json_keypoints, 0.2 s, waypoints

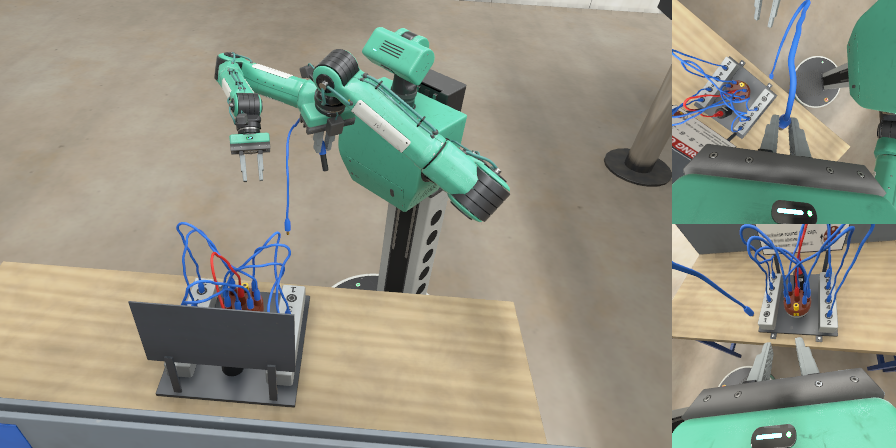R 468 -181 316, 42 60 -68, 82 -57 0, 34. L 466 94 555, -10 -25 -96, -94 33 1, 15. Base. Camera 1185 821 1219, -55 -51 -66, -71 71 4
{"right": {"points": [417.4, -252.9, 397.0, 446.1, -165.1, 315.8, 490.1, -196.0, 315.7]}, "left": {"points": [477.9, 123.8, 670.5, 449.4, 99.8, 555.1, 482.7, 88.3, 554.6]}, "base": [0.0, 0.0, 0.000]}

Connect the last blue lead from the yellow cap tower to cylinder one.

{"right": {"points": [418.1, -252.5, 397.1, 446.2, -164.6, 315.9, 490.3, -195.3, 315.7]}, "left": {"points": [477.0, 125.6, 670.6, 456.0, 98.2, 555.2, 475.1, 91.6, 555.1]}, "base": [0.4, 0.4, 0.000]}
